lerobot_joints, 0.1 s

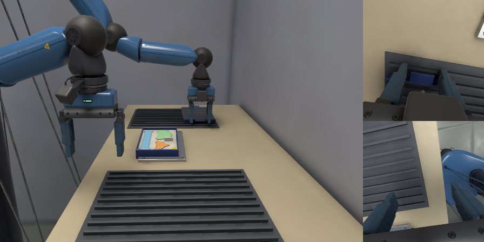R joints 19 -15 122 0 -107 -109, 322 -300 94, 0 0 -100, -100 0 0, 91. L joints -7 28 56 0 -85 -83, 592 151 26, 0 0 -100, -100 1 0, 55. Torso joints 807. Base. Camera 472 -848 317, 5 96 -29, 100 -5 1
{"right_j1.pos": 19.0, "right_j2.pos": -15.1, "right_j3.pos": 122.4, "right_j4.pos": -0.2, "right_j5.pos": -107.3, "right_j6.pos": -108.8, "right_grip.pos": 97, "left_j1.pos": -7.2, "left_j2.pos": 28.1, "left_j3.pos": 56.5, "left_j4.pos": 0.0, "left_j5.pos": -84.7, "left_j6.pos": -83.2, "left_grip.pos": 58, "t1.pos": 806.9, "forward.pos": 0.0, "left.pos": 0.0, "turn_left.pos": 0.0}

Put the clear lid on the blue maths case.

{"right_j1.pos": 19.0, "right_j2.pos": -15.1, "right_j3.pos": 122.3, "right_j4.pos": -0.2, "right_j5.pos": -107.3, "right_j6.pos": -108.8, "right_grip.pos": 97, "left_j1.pos": -7.2, "left_j2.pos": 28.2, "left_j3.pos": 56.5, "left_j4.pos": 0.0, "left_j5.pos": -84.7, "left_j6.pos": -83.2, "left_grip.pos": 16, "t1.pos": 806.9, "forward.pos": 0.1, "left.pos": -0.1, "turn_left.pos": 0.0}
